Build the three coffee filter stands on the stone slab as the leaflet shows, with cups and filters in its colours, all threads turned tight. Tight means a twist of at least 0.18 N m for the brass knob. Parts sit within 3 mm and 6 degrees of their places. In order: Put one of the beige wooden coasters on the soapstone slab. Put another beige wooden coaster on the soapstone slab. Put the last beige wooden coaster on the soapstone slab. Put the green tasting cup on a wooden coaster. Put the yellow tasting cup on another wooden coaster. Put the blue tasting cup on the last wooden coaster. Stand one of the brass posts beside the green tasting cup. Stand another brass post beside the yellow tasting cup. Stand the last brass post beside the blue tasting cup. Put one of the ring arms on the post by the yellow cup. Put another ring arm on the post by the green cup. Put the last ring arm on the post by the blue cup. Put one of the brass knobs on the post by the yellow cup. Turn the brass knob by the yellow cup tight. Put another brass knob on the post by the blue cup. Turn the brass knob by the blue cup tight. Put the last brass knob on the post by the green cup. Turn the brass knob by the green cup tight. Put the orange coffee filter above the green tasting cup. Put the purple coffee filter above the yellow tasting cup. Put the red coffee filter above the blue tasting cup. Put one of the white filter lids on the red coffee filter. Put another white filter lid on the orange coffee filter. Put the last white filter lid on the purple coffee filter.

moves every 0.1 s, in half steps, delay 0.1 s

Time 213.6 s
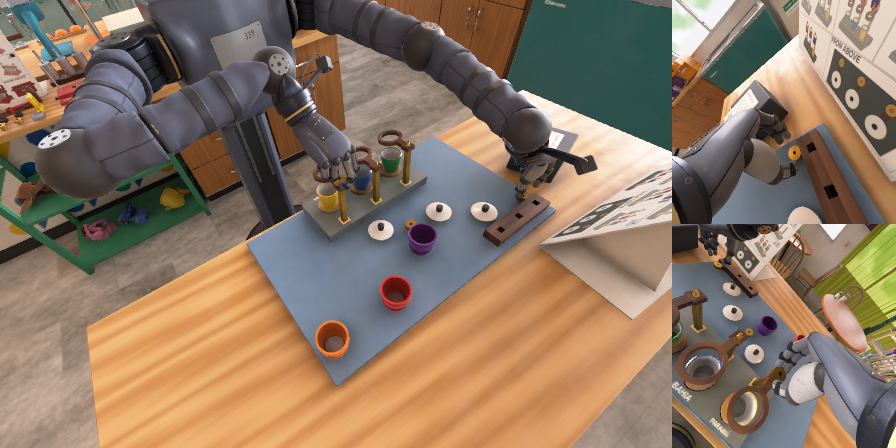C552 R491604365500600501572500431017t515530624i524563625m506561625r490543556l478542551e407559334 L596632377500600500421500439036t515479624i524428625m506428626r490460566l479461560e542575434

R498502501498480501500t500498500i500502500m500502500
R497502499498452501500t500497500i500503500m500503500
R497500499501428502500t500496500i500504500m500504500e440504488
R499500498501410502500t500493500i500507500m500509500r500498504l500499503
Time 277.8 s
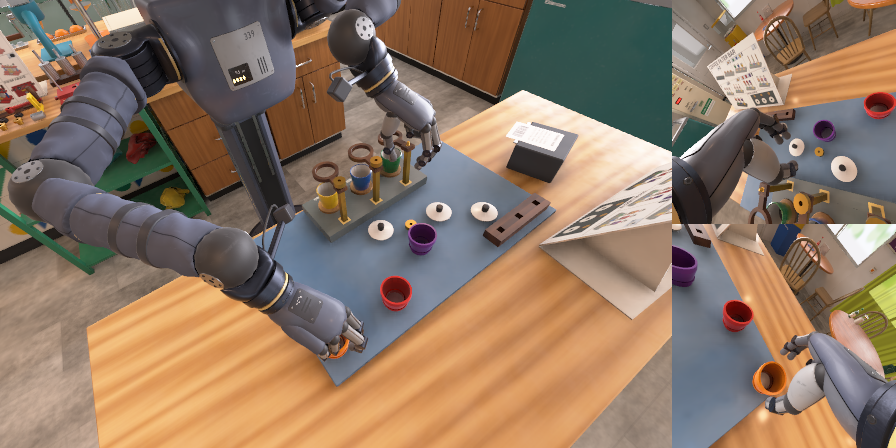C552 R485622295500600500593500462071t515504624i524590626m506590625r490541566l479539560e388569332 L524594365500600500406500534035t515478624i523428625m506428625r490460566l479461560e538522443

L517520481500444500500
L516546484502450499500e472530447
L512576489502464499500e491556455
L508598493500480500500e506574465
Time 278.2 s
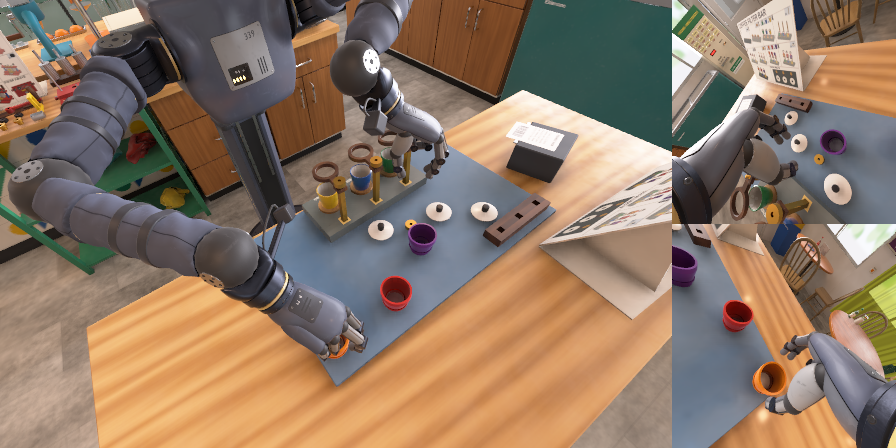C552 R485622295500600500593500462071t515504624i524590626m506590625r490541566l479539560e388569332 L528601361500600500400500494035t515478624i523428625m506428625r490460566l479461560e532526432

L505604497500492500500e510580474
L503596498499496498500e510578481
L500582500e507564487
L498564501498498501500
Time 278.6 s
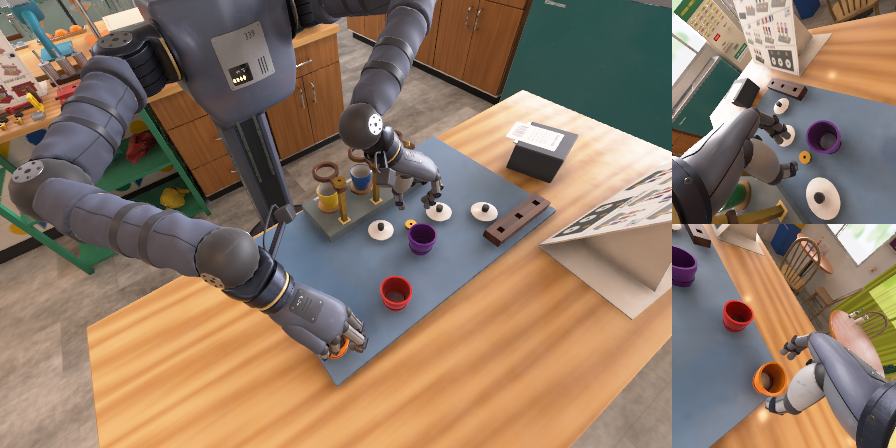C552 R485622295500600500593500462071t515504624i524590626m506590625r490541566l479539560e388569332 L529623360500600500401500487035t515478624i523428625m506428625r490460566l479461560e533543425

L498542501
L500526500
L500512500
L500504500
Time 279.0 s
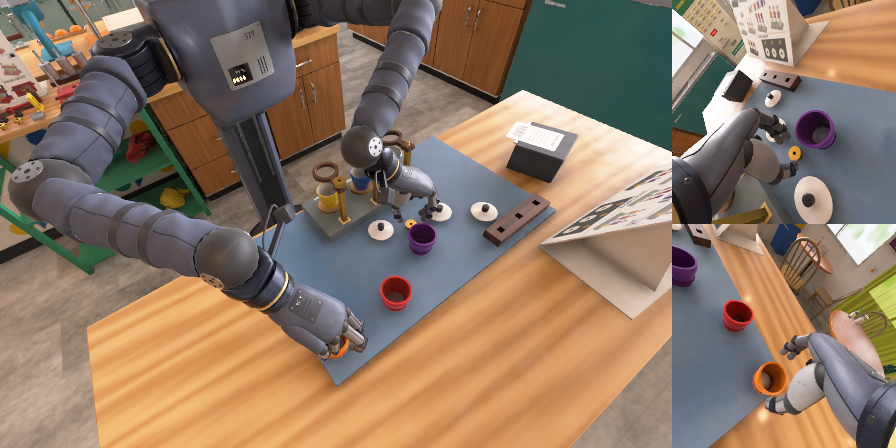C552 R485622295500600500593500462071t515504624i524590626m506590625r490541566l479539560e388569332 L529632360500600500401500486035t515478624i523428625m506428625r490460566l479461560e534550424

hold
hold
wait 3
L501514502e501516497
L501528502502500499500e505534502
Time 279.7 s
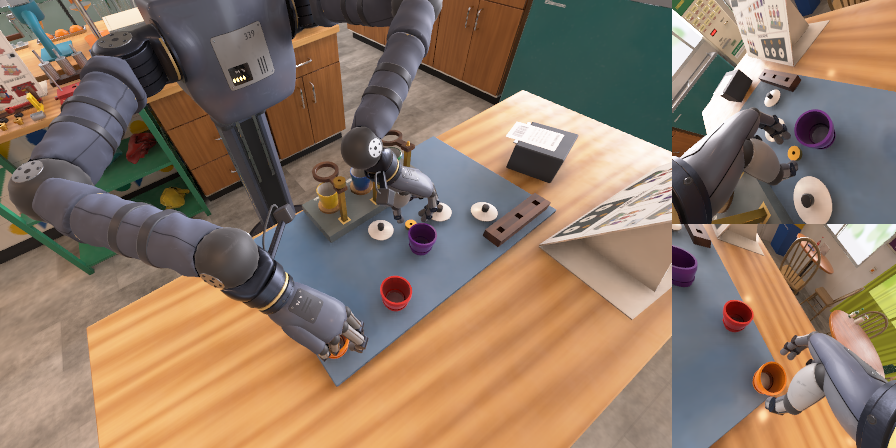C552 R485622295500600500593500462071t515504624i524590626m506590625r490541566l479539560e388569332 L529632360500600500401500487035t515478624i523428625m506428625r490460566l479461560e533551424

L501528502e505536502
L502520499t500496500i500504500m500504500e499516498
L500514500t500488500i500512500m500512500e500510500
L498508501i500512500e500506500
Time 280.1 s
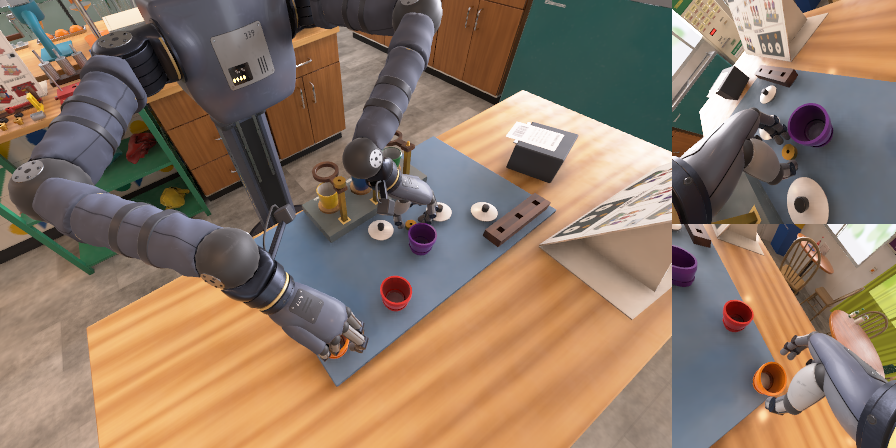C552 R485623295500600500593500463071t515504624i524590626m506590625r490541566l479539560e388569332 L529638360500600501401500486031t515476624i523430626m506430625r490460566l479461560e534556424

Lt500497499i500502499m500501499
Lt500494498i500500499m500501498r500500498l500499499
Lt501488496i499502498m500504497r500500497l501500497
Lt501488497i499505499m500506498
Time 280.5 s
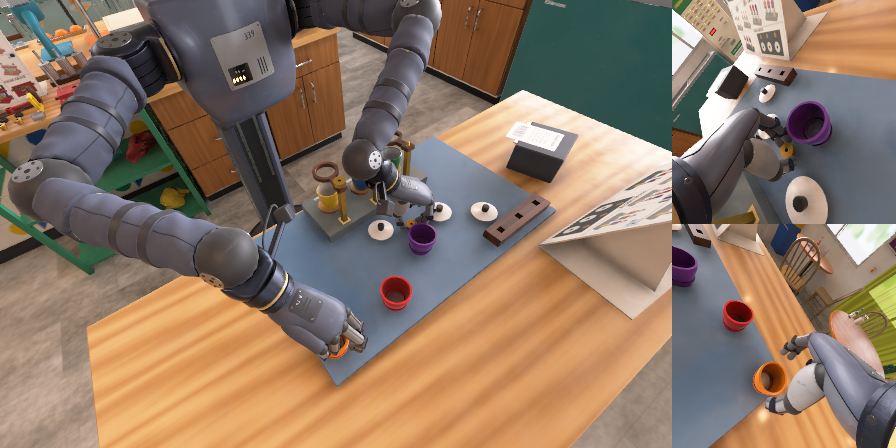C552 R485622295500600500593500462071t515504624i524590626m506590625r490541566l479539560e388569332 L529638360500600500401500487020t516470624i524436625m506435625r490460565l479461559e534557423

Li499506498m500507498r500500497l501500497
Lt500489497r500500497
Li499506498l500500497
Lr500500497l500500498
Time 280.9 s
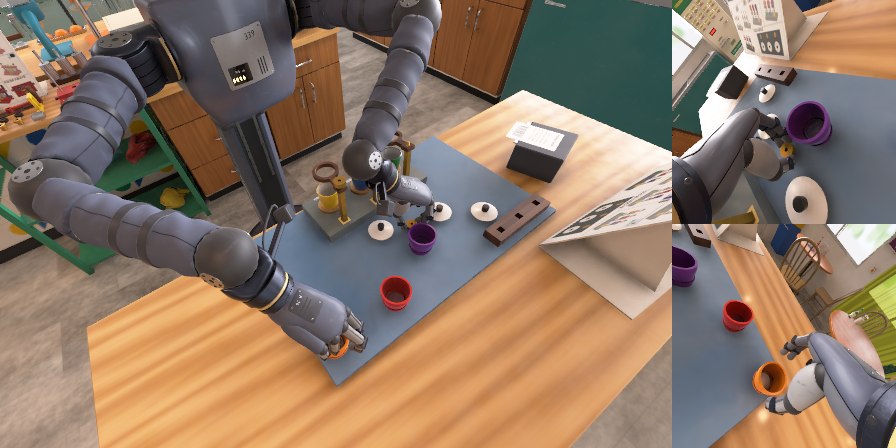C552 R485622295500600500593500462071t515504624i524590626m506590625r490541566l479539560e388569332 L529638360500600500401500486018t516469624i523437625m506436625r490460561l479461555e534557423

L500500500l500500498
Lr500499497l500499498
L500496500
L500480500
L500456500r499499499l500499499
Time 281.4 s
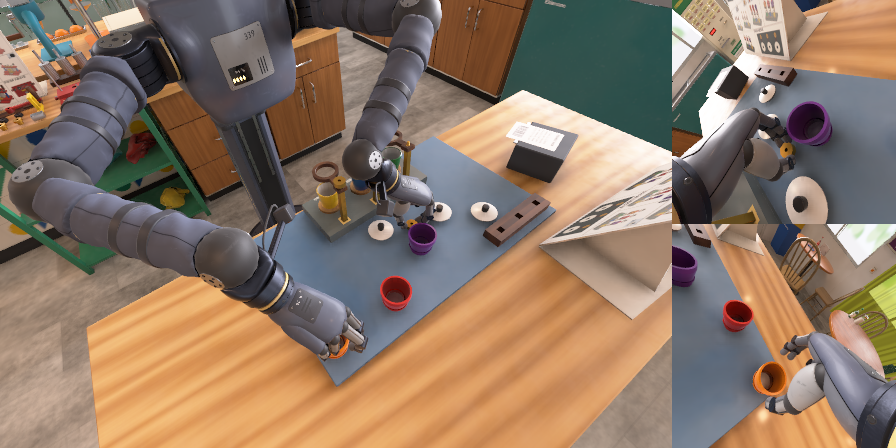C552 R485622295500600500593500462071t515504624i524590626m506590625r490541566l479539560e388569332 L529637360500600501401500486018t516469624i523437625m506436625r491459557l479460552e534557423

L501428502
L499406503e506444515
L500398504r500499499l500499499e505440518
L499396510500504500500e506438522
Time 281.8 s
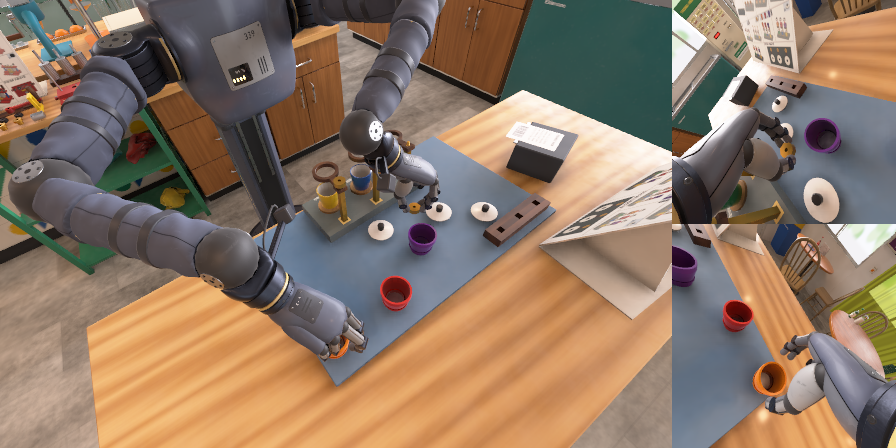C552 R485622295500600500593500462071t515504624i524590626m506590625r490541566l479539560e388569332 L529621360500600500401500486018t516469624i523437625m506436625r490459557l478459552e535549426

L501408527500510500500
L502424549500516500500
L504446576500522500500
L503466592500528500500
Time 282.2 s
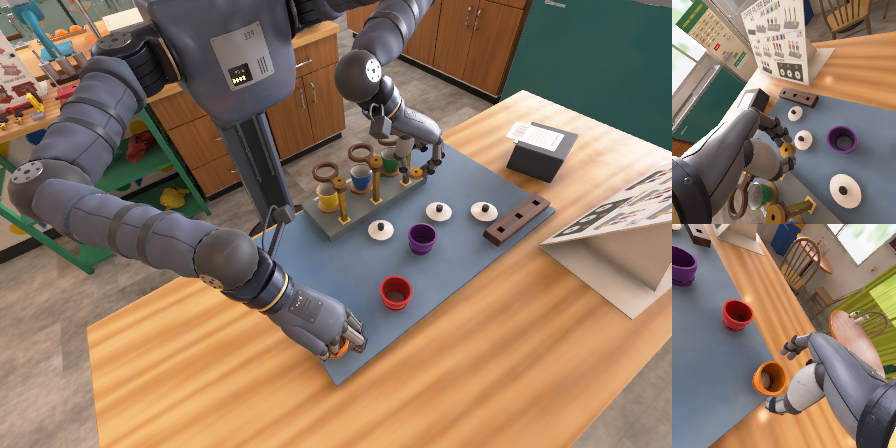C552 R485622295500600500593500463071t515504624i524590626m506590625r490541566l479539560e388569332 L529601371501600500400501498018t516469624i523437625m506436625r490458556l478458551e542535439

L503480592500530500500
L504486580501526502500e534484584
L502496561503520501500
L500504541502514499500
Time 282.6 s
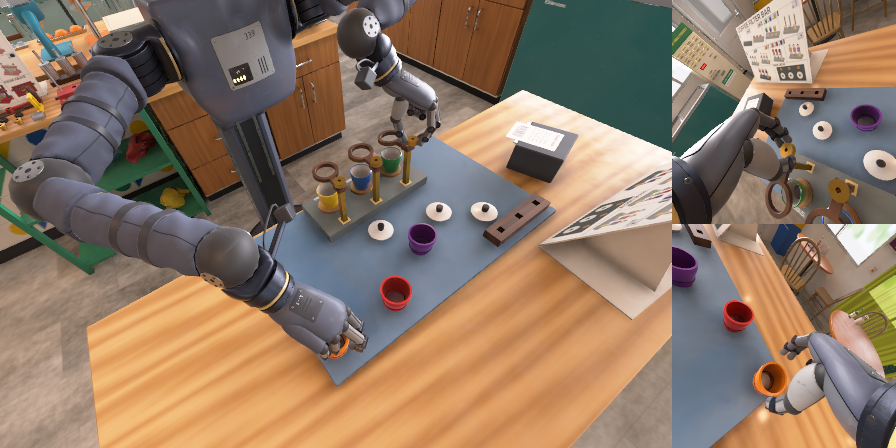C552 R485622295500600500593500463071t515504624i524590626m506590625r490541566l479539560e388569332 L530598387500600499401500516018t516469624i523437625m506436625r490458556l478458551e549532454

L501508522
L501508511501502502500
L499506503
L500504500
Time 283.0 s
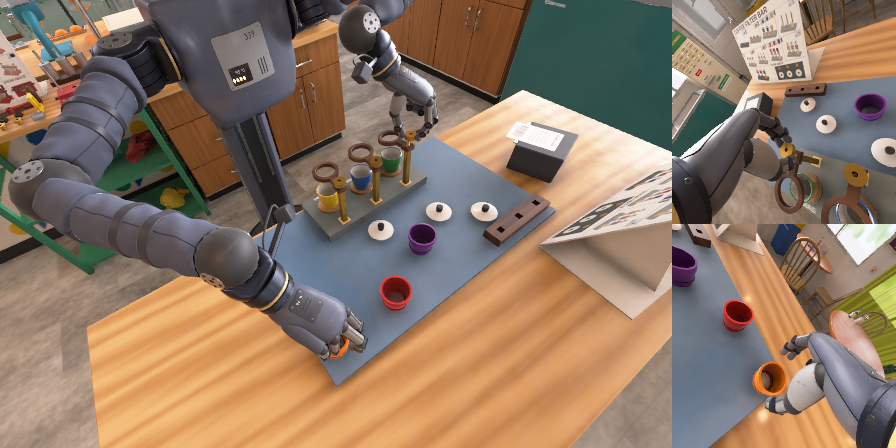C552 R485622295500600500593500462071t515504624i524590626m506590625r490541566l479539560e388569332 L530600391500600500402500521018t516469624i523437625m506436625r490458556l478458551e551533461

L500502500
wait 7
Li500505499r500499500
hold
hold
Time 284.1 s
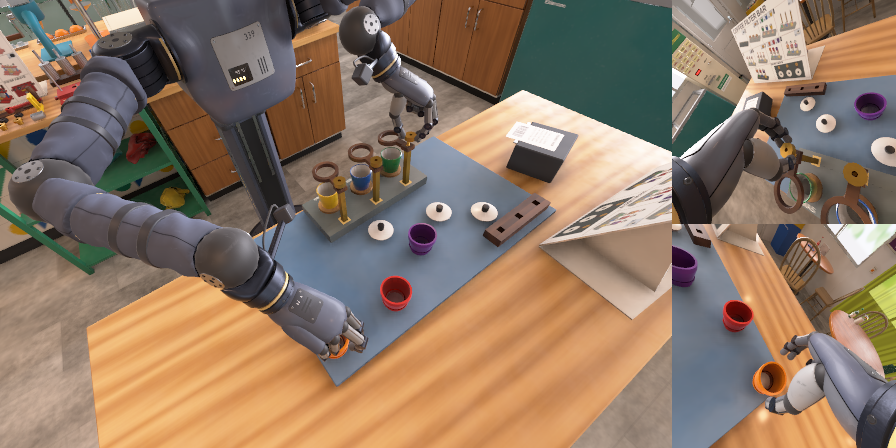C552 R485622295500600500593500462071t515504624i524590626m506590625r490541566l479539560e388569332 L530600391500600500402500521018t516469624i524437625m506436625r490458556l478458551e551533460

L498500501
L496500505
L495500507
L498504505
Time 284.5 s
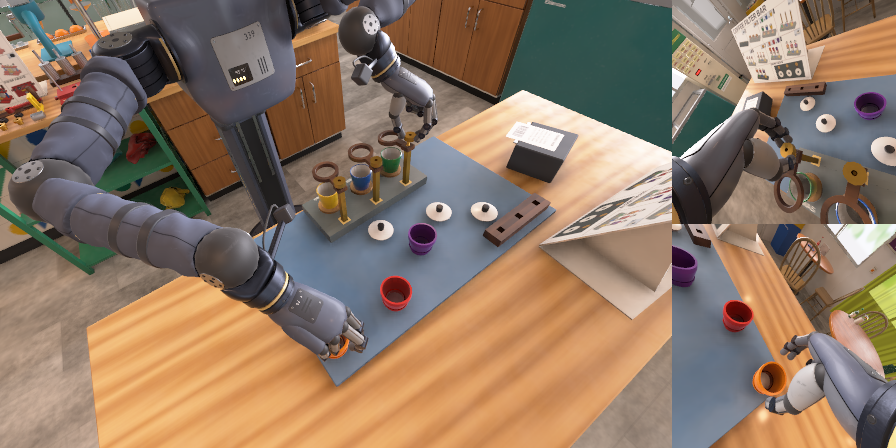C552 R485622295500600500593500462071t515504624i524590626m506590625r490541566l479539560e388569332 L530600392500600500402500521018t516469624i524437625m506436625r490457556l478458551e551533460

L499506503
L500506500
L500506500
L500506500
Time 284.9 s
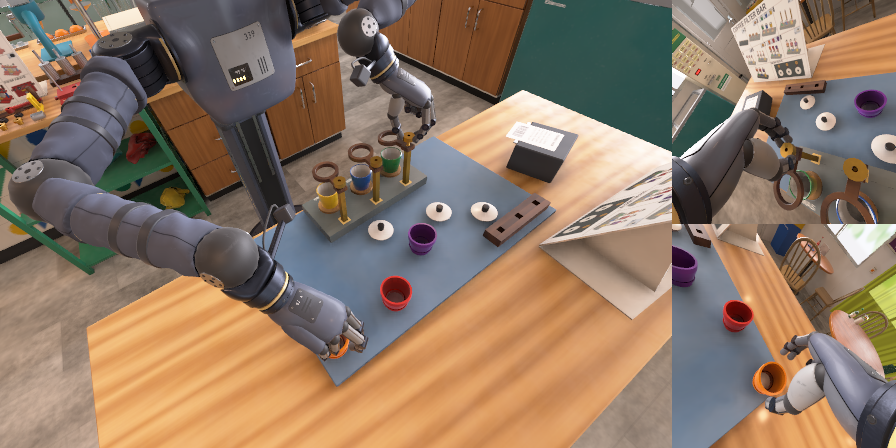C552 R485622295500600500593500462071t515504624i524590626m506590625r490541566l479539560e388569332 L529601392500600500402500521018t516469624i524437625m506436625r490457556l478458551e551533460

L500506500
L500506500
L500506500
L500506500
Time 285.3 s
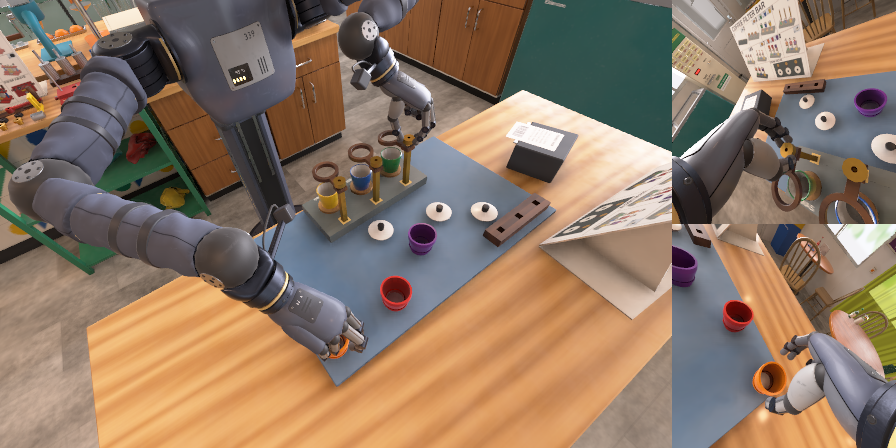C552 R485622295500600500593500462071t515504624i524590626m506590625r490541566l479539560e388569332 L529603392500600500402500521018t516469624i524437625m506436625r490457556l478458551e551534460

L500504500
hold
L500502500
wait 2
L502502499
L503502496
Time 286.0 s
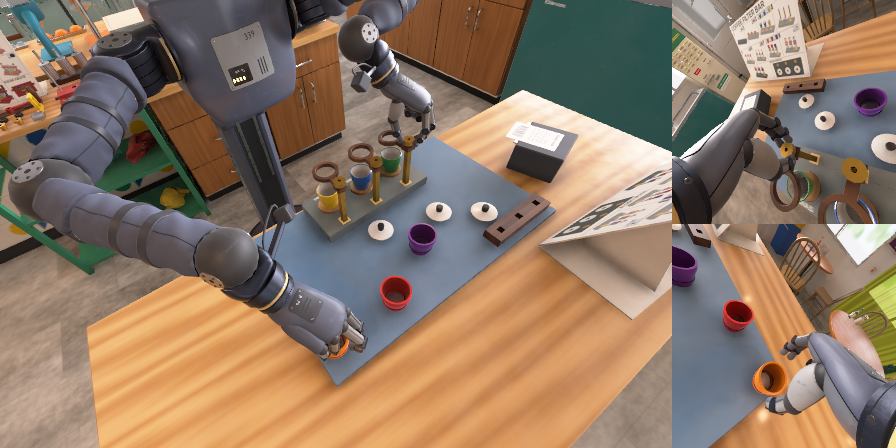C552 R485622295500600500593500462071t515504624i524590626m506590625r490541566l479539560e388569332 L530604392500600500402500521018t516469624i524437625m506436625r490457556l478458551e551534460

L504500495
L503500496t500491497i499503499m500505498
L502502499500498500500t500497499i500501499m500502499
L500502500500496500500t500501500i500499500m500499500
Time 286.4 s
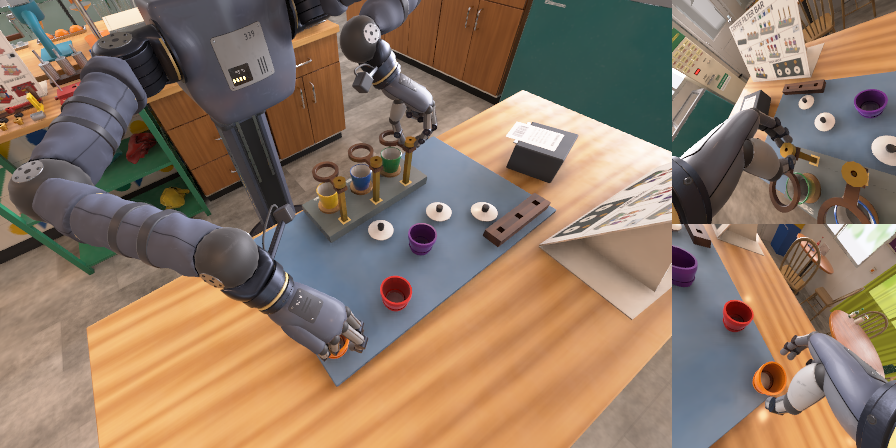C552 R485622295500600500593500462071t515504624i524590626m506590625r490541566l479539560e388569332 L530604391500600500402500521018t516469624i524437625m506436625r490457556l478458551e551535459

L500500500500496500500t500502500i500498500m500498500
L500500500500496500500t500503500i500496500m500496500
Lt500504500i500495500m500496500
L502500499500498500500t500507500i500493500m500494500r500501502l500502504
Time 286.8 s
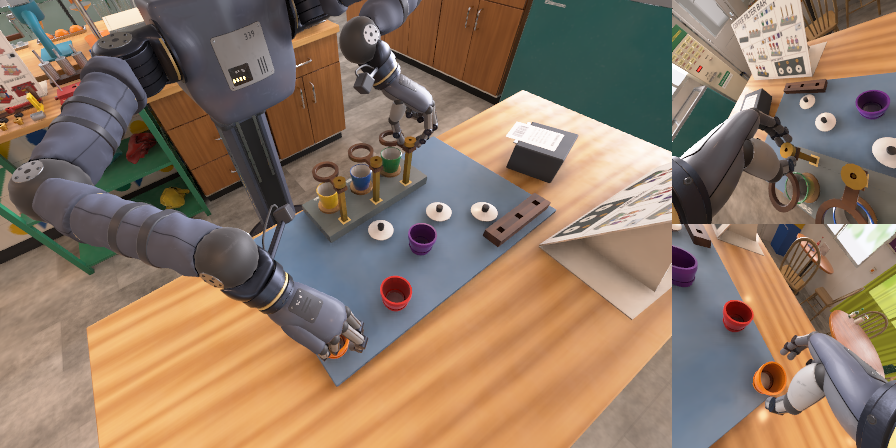C552 R485622295500600500593500462071t515504624i524590626m506590625r490541566l479539560e388569332 L530604391500600500402500518023t515472624i524435625m506434625r490457556l478458551e551535459

Lt500497501i499503501m500504501r500503510l501503509
Lt500490501i499510501m500511501
Lr500501507
Lt500496499i500502499m500502499
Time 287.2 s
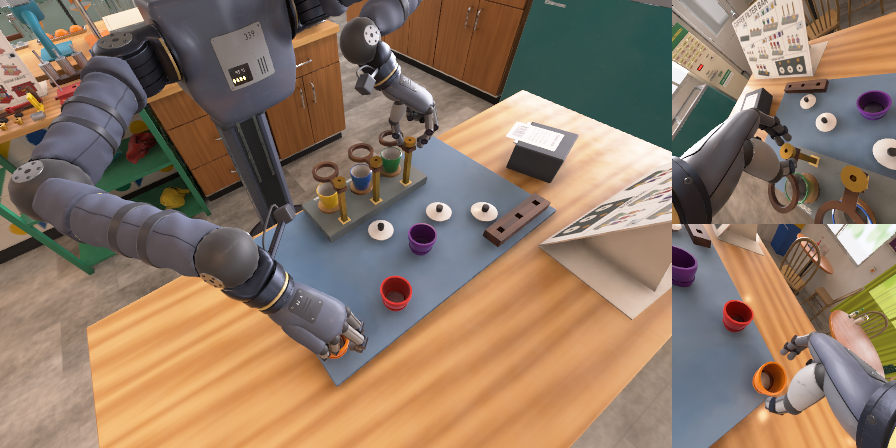C552 R485622295500600500593500462071t515504624i524590626m506590625r490541566l479539560e388569332 L530604391500600500401500517023t515472625i524435626m506435626r490460564l479461558e551535459

Lt501490496i500500498m500502497r500499498l500499498
Lt501485494i499503497m499505496r500500497l501500497
Ll501500497
Lt501488497i499506499m499508497r500500497l501500497
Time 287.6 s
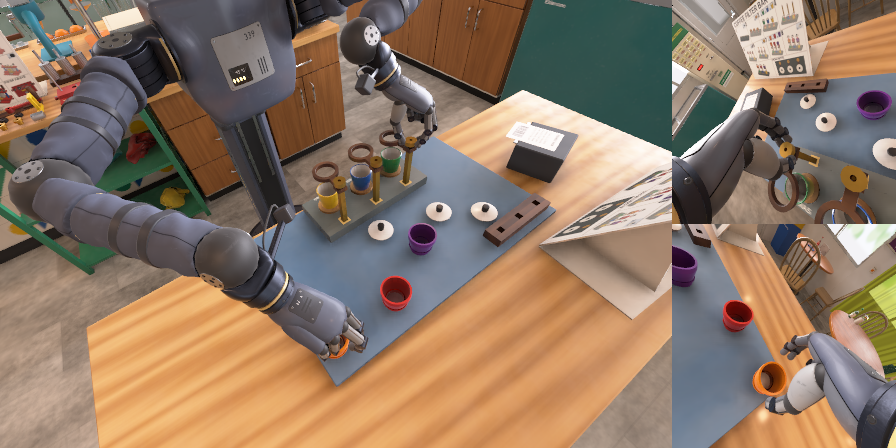C552 R485622295500600500593500462071t515504624i524590626m506590625r490541566l479539560e388569332 L530604391500600500401500517018t516469624i524436625m506435625r490460564l479461558e551535459

L498498501t500490497i499505499m500507497r500500497
Lt500493498i500504499m500506498l500500498
Lt500492498r500500497l500500498
L500498500500504500500l500500498
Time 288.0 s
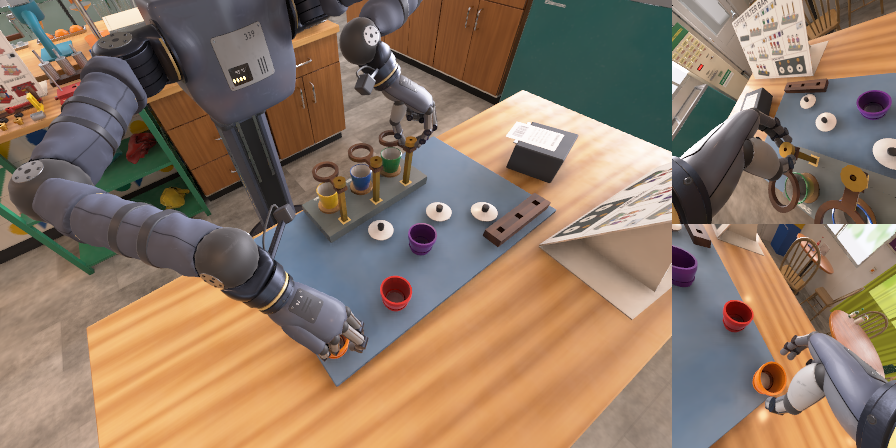C552 R485622295500600500593500462071t515504624i524590626m506590625r490541566l479539560e388569332 L530604391500600500401500517018t516469624i523437625m506435625r490460561l479461555e551535459

L500498500500526500500r500499497l500499498e506496522
L501498502500552500500
L499498503500576500500
L499498503500594500500t499490497r499499499l500499499e524518596
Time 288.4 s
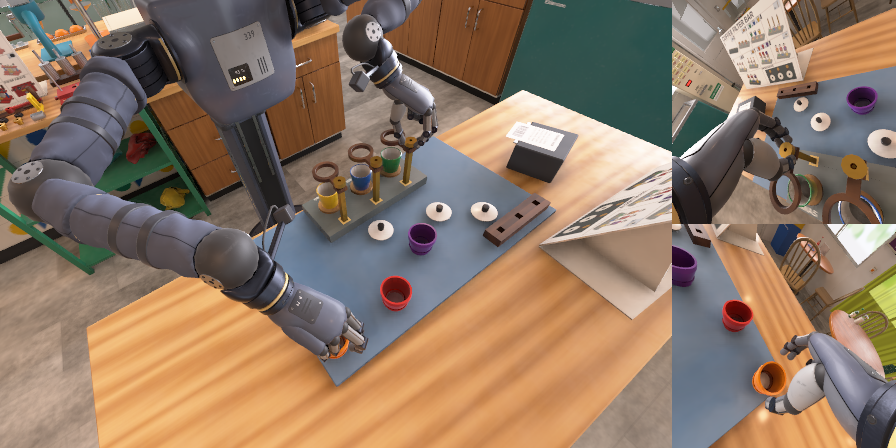C552 R485622295500600500593500462071t515504624i524590626m506590625r490541566l479539560e388569332 L530604391500600500407500536018t516469624i524437625m506436625r491459558l479460553e553535464

L499498503498602501500t499489497i499504499
L499498503498602501500t499487496m500507497l500499499e513526596
L501498502498592501500i499505499r500499499l500499499e503514571
L502498499498580501500
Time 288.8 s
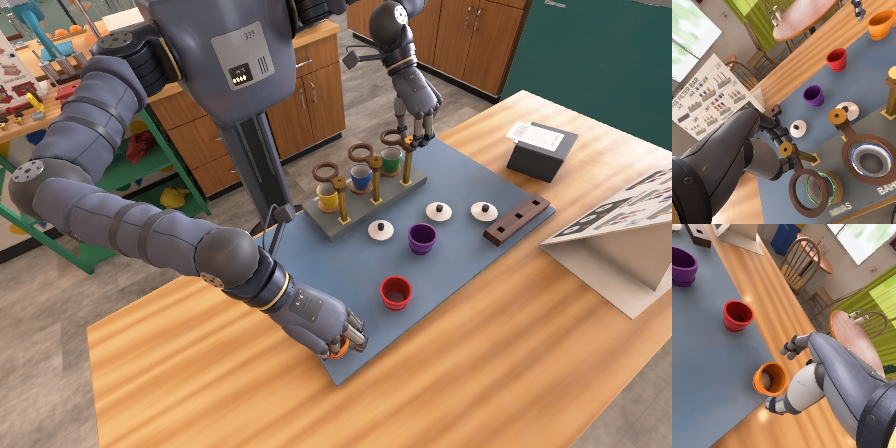C552 R485622295500600500593500463071t515504624i524590626m506590625r490541566l479539560e388569332 L530604392500600501454499589018t516469624i524437625m506436625r490459557l478459552e557540484

L502498499498574501500r500499499
L502498499498574501500r500499499
L502498499498572501500
L502498499501572502500e509540491
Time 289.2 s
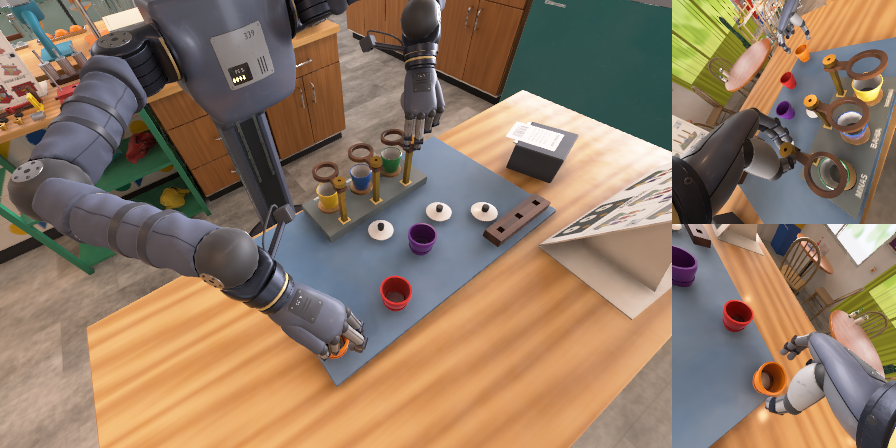C552 R485622295500600500593500462071t515504624i524590626m506590625r490541566l479539560e388569332 L531604392501600500518500598017t516469624i524437625m506436625r490457556l478458551e557544491

L500498500501578502500e510560474
L500498500501586502500e510566460
L500498500501594502500
L499498498501598502500t498488496
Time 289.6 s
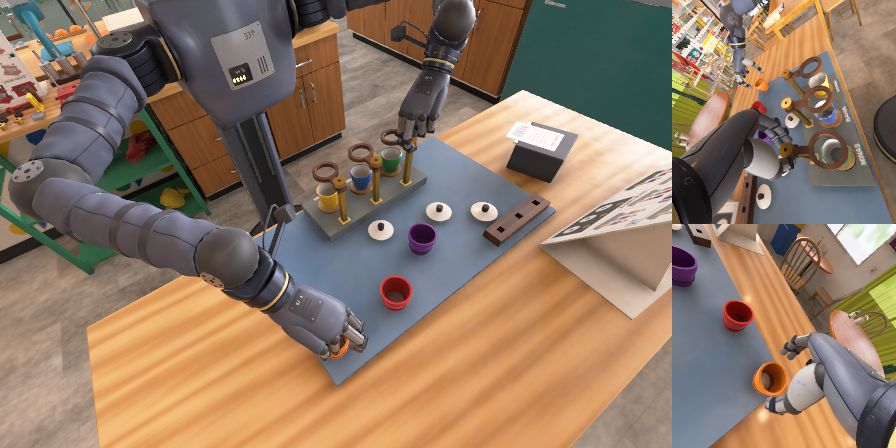C552 R485622295500600500593500462071t515504624i524590626m506590625r490541566l479539560e388569332 L531604392501600500564499577017t516469624i524437625m506436625r490457556l478458551e559554486

L499498498498588501500
L497498499500570500500t498490497i499504499m500506498e493500438
L498498501502538499500t499496499i500501499m500502499
L500498500502508499500t500501500i500499500m500499500
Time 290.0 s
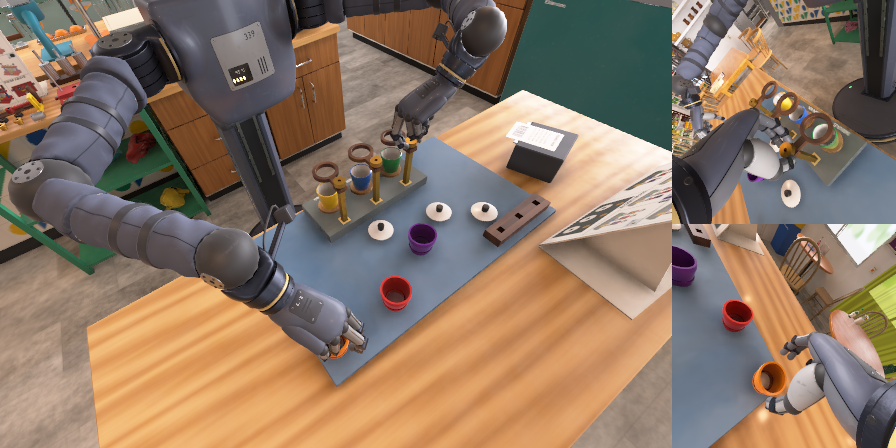C552 R485622295500600500593500462071t515504624i524590626m506590625r490541566l479539560e388569332 L531604391500600500597500524017t516469624i524437625m506436625r490457556l478458551e558557472

L500498500500476500500t500502500i500498500m500498500
L499498503500450500500t500503500i500497500m500497500
L499500503500426500500t500504500i500496500m500496500
L499500503500408500500t500507500i500493500m500494500r500501502l500501501e503482574
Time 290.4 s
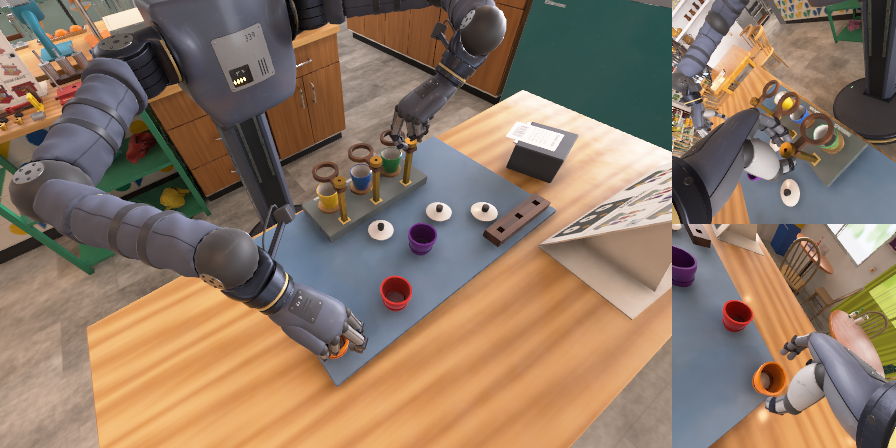C552 R485622295500600500593500462071t515504624i524590626m506590625r490541566l479539560e388569332 L531604391500600500590499543023t516472624i524434625m506433625r490457556l478458551e559557479

L498498501500406500500r500502506l501502505
L498498501497410499500r500501504l500502504
L498500501497416499500t500502500i500498500m501499500r500501507l501502504
L497500499498420501500l500501504
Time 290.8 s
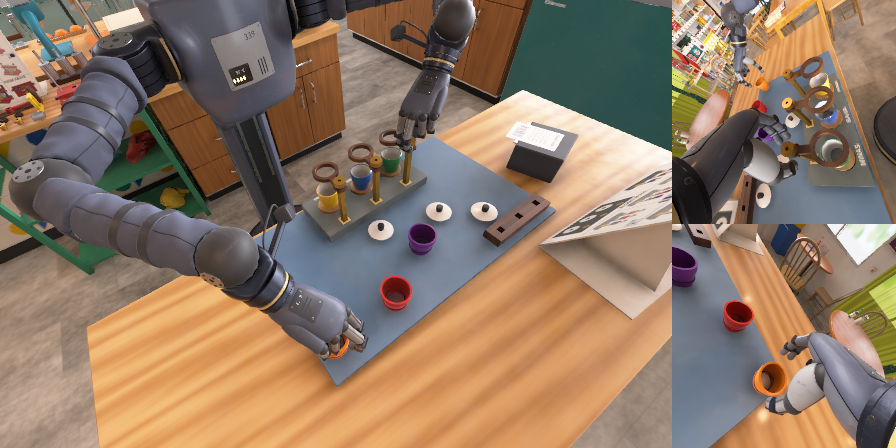C552 R485622295500600500593500463071t515504624i524590626m506590625r490541566l479539560e388569332 L531604392501600500542499591035t516478624i524428625m506427625r490459560l478460555e558552491

L497500499500420500500r500501505l501500504
L497500499500418500500r500500502
L499498498500416500500r500500501
L499500498500410500500
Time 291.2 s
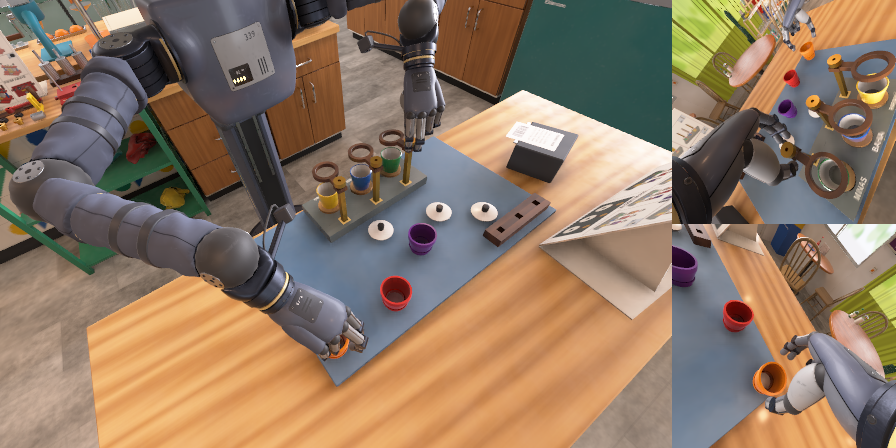C552 R485622295500600500593500462071t515504624i524590626m506590625r490541566l479539560e388569332 L530604392500600500491500600036t515479624i524427625m507427625r490460566l479461559e558550491

L499500498500402500500
L499500498500398500500
L501500497502396499500e486478393
L501500497502406499500t499492500i500507500m500509500
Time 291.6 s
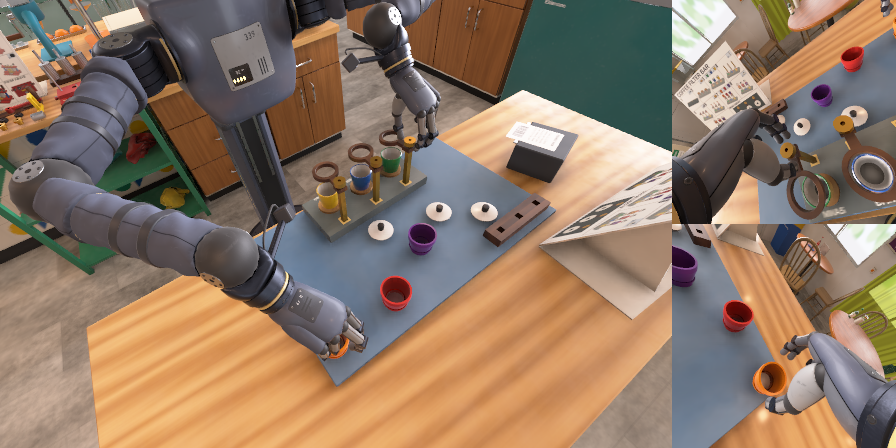C552 R485622295500600500593500462071t515504624i524590626m506590625r490541566l479539560e388569332 L530604391499600499428500570037t516479624i524427625m507427625r490460566l479461559e558548476

L499500498502422499500t499489500i500510500m500512500
L498500501502448499500t500489501i500511501m500512500
L499500503503476498500t500494500m500506499
Lt500502500i500505500m500500499
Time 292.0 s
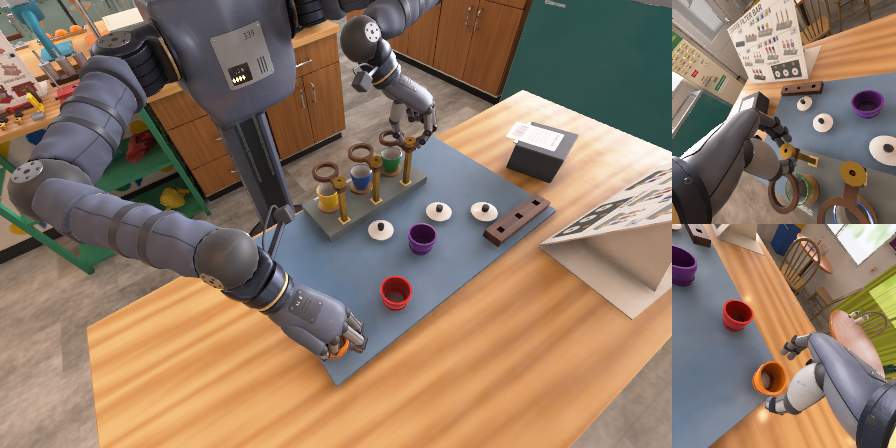C552 R485622295500600500593500462071t515504624i524590626m506590625r490541566l479539560e388569332 L530603391500600499402500518020t515472625i524437626m507436626r490460566l479461559e554546459

Lt501494498i499501499m499504498
Lt501487496i499503498m499507497r500500498l500500498
Lt502485496r500500497
Lt501487497i499504499m500506498l501500497
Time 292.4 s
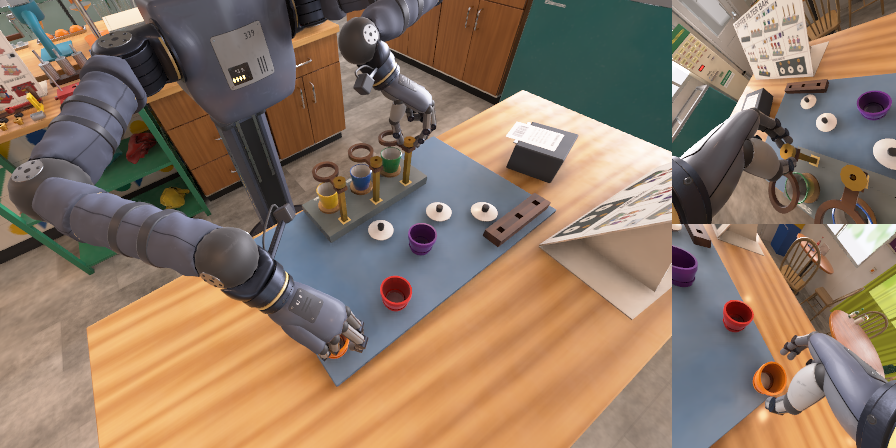C552 R485622295500600500593500463071t515504624i524590626m506590625r490541566l479539560e388569332 L530604391501600500401501517019t515472625i524438625m506437625r490460565l479461559e554546458

L500502500t501489497r500500497
Li499505498r500500497l501499498
Ll500500498
Lt501487497i499506498m500507498r500500497l500500498
Lt501489497i499505499l500500498
L500502500498504501500t501487497i499506499r500499497l500499498
